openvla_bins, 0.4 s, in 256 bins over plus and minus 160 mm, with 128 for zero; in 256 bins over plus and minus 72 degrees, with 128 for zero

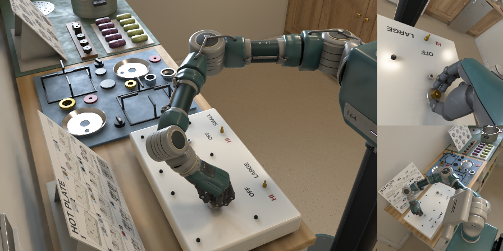R 62 186 1026, 3 77 64, 99 6 -11, 19, tips 15 30 124, 23 64 125, 6 65 125, -10 41 65, -21 39 59. Base. Camera 1767, -2 -76 -65

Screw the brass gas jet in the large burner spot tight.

127 128 127 128 103 106 58 128 126 129 128 129 129 128 129 129 128 128 129 128 128 128 128 128 128
